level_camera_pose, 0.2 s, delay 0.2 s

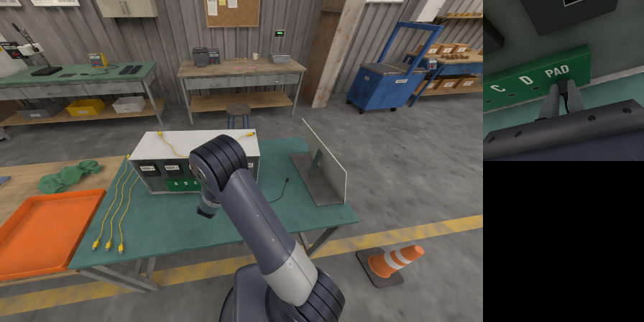R -134 685 490, -3 58 81, 100 -1 4, 16. Base. Head 0 45. Camera 760, 0 70 71, 100 0 0
R467671373497558581600499504016 B500500500 E500500

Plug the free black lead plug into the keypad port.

R467671372497558581600499504027 E501500
